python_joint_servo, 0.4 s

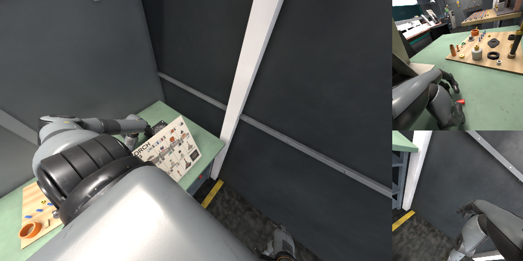R joints -47 16 -28 122 -22 -39 30, 293 -197 834, 1 1 -100, 100 0 1, 96, tips 17 -13 122, 29 106 123, 6 107 125, -18 107 121. L joints -18 73 -24 80 78 -83 -143, 143 639 824, -15 34 -93, 78 61 10, 11, tips 17 -27 108, 26 -65 109, 6 -44 75, -13 -40 67. Torso joints 798. Base. Head 40 52. Camera 108 49 1547, 48 40 -78, 64 -77 0
right.servo_j([-0.814, 0.286, -0.481, 2.130, -0.383, -0.679, 0.519])
right.gripper.move(0.096)
right.move_thumb(0.017, -0.013, 0.122)
right.move_index(0.029, 0.106, 0.123)
right.move_middle(0.006, 0.107, 0.125)
right.move_ring(-0.018, 0.107, 0.121)
left.servo_j([-0.313, 1.276, -0.427, 1.403, 1.358, -1.457, -2.494])
left.gripper.move(0.011)
left.move_thumb(0.017, -0.027, 0.108)
left.move_index(0.026, -0.065, 0.109)
left.move_middle(0.006, -0.044, 0.075)
left.move_ring(-0.013, -0.040, 0.067)
torso.move(0.798)
base.move(0.000, 0.000, 0.000)
head.move(0.698, 0.900)

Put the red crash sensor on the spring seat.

right.move_index(0.029, 0.106, 0.124)
left.servo_j([-0.272, 1.229, -0.461, 1.342, 1.328, -1.443, -2.512])
left.move_thumb(0.017, -0.027, 0.107)
left.move_middle(0.006, -0.044, 0.076)
